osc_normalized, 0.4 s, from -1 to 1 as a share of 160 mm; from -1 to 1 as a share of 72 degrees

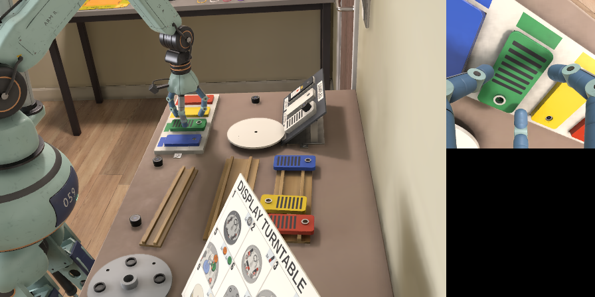R 312 409 46, -1 0 -100, 1 100 0, 69, tips 0 -42 147, 37 22 147, -37 22 147. Base. Camera 659 -982 803, -15 84 -53, 99 12 -10

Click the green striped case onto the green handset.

[0.001, -0.009, 0.006, 0.000, 0.000, 0.000, 0.46, 0.000, 0.060, -0.009, -0.055, -0.034, -0.012, 0.055, -0.033, -0.012, 0.000, 0.000, 0.000]
